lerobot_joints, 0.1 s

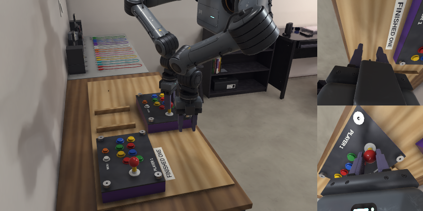R joints 84 -7 -121 105 -62 -14 -122, 265 49 116, 0 0 -100, 62 79 0, 33. L joints 85 66 -125 132 -60 -26 -130, 268 298 142, 0 0 -100, 99 -16 0, 40. Torso joints 709. Base. Camera 597 1168 720, -22 -86 -46, -97 25 0
{"right_j1.pos": 83.6, "right_j2.pos": -7.1, "right_j3.pos": -121.3, "right_j4.pos": 104.7, "right_j5.pos": -61.9, "right_j6.pos": -13.7, "right_j7.pos": -121.8, "right_grip.pos": 35, "left_j1.pos": 85.3, "left_j2.pos": 65.7, "left_j3.pos": -124.6, "left_j4.pos": 131.6, "left_j5.pos": -60.0, "left_j6.pos": -26.4, "left_j7.pos": -130.1, "left_grip.pos": 42, "t1.pos": 709.1, "forward.pos": 0.0, "left.pos": 0.0, "turn_left.pos": 0.0}

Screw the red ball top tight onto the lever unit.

{"right_j1.pos": 80.0, "right_j2.pos": -5.1, "right_j3.pos": -117.8, "right_j4.pos": 104.0, "right_j5.pos": -66.2, "right_j6.pos": -16.0, "right_j7.pos": -96.8, "right_grip.pos": 29, "left_j1.pos": 85.3, "left_j2.pos": 65.7, "left_j3.pos": -124.6, "left_j4.pos": 131.5, "left_j5.pos": -60.0, "left_j6.pos": -26.4, "left_j7.pos": -130.1, "left_grip.pos": 42, "t1.pos": 709.2, "forward.pos": -0.1, "left.pos": 0.1, "turn_left.pos": 0.0}
